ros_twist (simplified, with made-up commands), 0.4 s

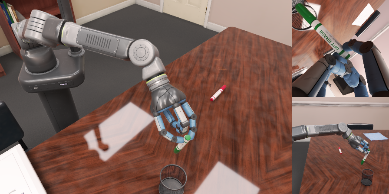R 696 494 245, 74 27 -62, 61 12 78, 0, tips 0 28 95, 16 1 145, 0 -6 115, -10 0 141. Camera 1013 324 722, -71 15 -69, 21 98 0

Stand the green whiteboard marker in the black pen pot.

twist: {linear: {x: 0.063, y: -0.022, z: -0.003}, angular: {x: -0.04, y: -0.17, z: 0.14}}
gripper: {position: 0.000}
thumb: {thumb_x: 0.000, thumb_y: 0.000, thumb_z: 0.000}
index: {index_x: 0.000, index_y: 0.000, index_z: 0.000}
middle: {middle_x: 0.000, middle_y: 0.000, middle_z: 0.000}
ring: {ring_x: 0.000, ring_y: 0.000, ring_z: 0.000}
